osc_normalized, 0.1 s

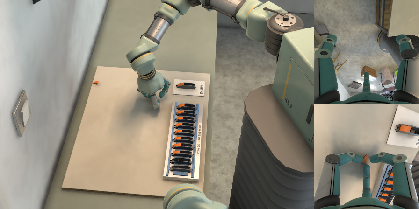R 336 -467 847, -26 -10 -96, -71 70 12, 19, tips 0 -18 132, 15 8 132, -15 9 133. L 522 292 1106, 0 0 -100, 0 -100 0, 142, tips 0 82 147, 71 -41 147, -71 -41 147. Base. Camera 722 750 2113, -21 -67 -71, -95 31 -1

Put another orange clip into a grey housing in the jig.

[0.012, 0.008, 0.017, -0.007, -0.094, -0.213, 0.74, 0.000, 0.000, 0.000, 0.000, 0.000, 0.000, 0.000, 0.000, 0.000, 0.000, 0.000, 0.000, 0.000, 0.000, 0.000, -1.00, 0.000, 0.000, 0.000, 0.000, 0.000, 0.000, 0.000, 0.000, 0.000, 0.000, 0.000, 0.000]
